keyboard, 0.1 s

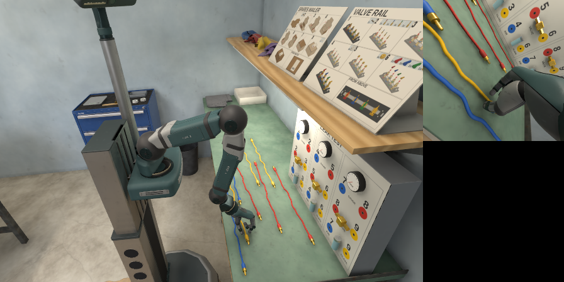R 104 890 674, 4 96 -27, 99 0 14, 10, tips 15 29 125, 15 64 125, 6 44 75. Base. Camera 909, -3 52 86, 100 6 0

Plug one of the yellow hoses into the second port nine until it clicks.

> f2
